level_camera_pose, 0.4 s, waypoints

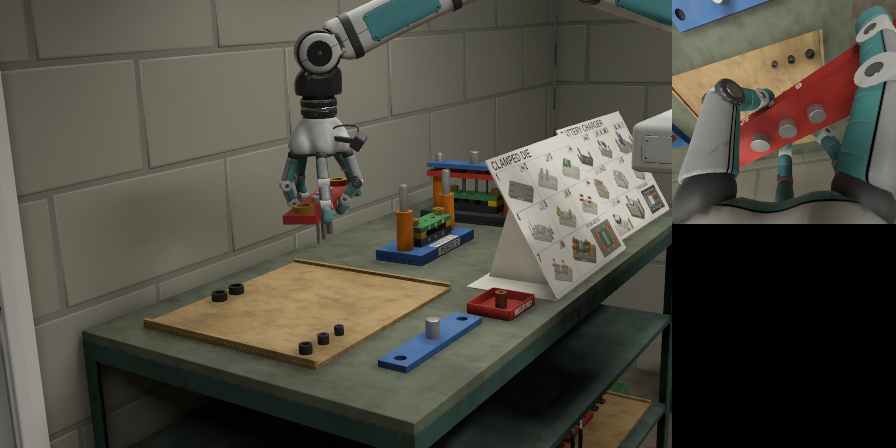R -36 301 1382, -2 100 1, -97 -2 25, 49, tips 0 -31 145, 99 -36 138, 19 28 146, -18 28 147, -100 -36 138. Base. Camera 544, -1 23 97, 100 4 0
R491575595498600501403498525049t500500500i500500500m500500500r500500500l500500500 B500500500

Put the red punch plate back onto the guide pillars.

R500572619499600501405499530033t500515493i497505503m499482493r501481493l503505503
